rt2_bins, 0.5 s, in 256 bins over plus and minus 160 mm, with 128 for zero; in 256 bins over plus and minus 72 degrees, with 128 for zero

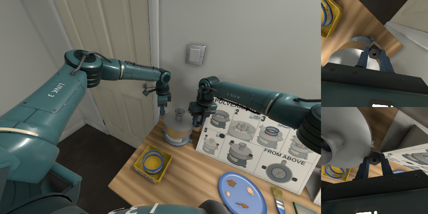R 557 15 157, 1 1 -100, 52 -85 0, 29. L 579 215 154, 1 0 -100, 93 37 0, 29. Base. Camera 110 33 564, 74 30 -60, 38 -92 0

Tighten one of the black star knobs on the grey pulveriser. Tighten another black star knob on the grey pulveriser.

0 128 128 128 128 130 40 255 128 128 128 128 128 40 255 128 128 128
